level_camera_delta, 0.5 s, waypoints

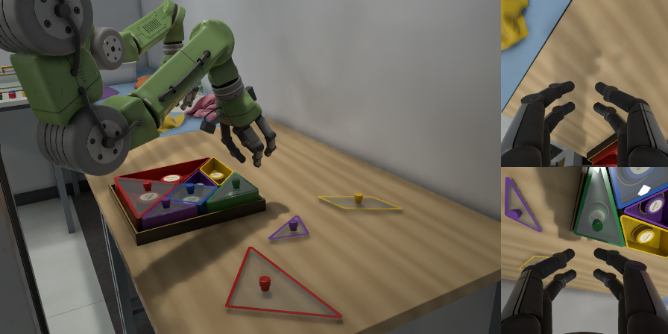R -9 324 906, 27 93 24, -71 2 70, 28, tips 18 -22 147, 18 22 147, -18 22 147, -18 -21 146. L -231 309 1349, 0 100 0, 91 0 -40, 30, tips 18 23 146, 18 -23 146, -18 -23 147, -18 23 147. Base. Camera 444, -2 36 93, 100 5 0

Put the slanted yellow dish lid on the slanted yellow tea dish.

R705507491476489524500t500499500i500500500m500500501r500500500 L501500500500500500501t500500500i500500500m500500500r500500500 B500500500
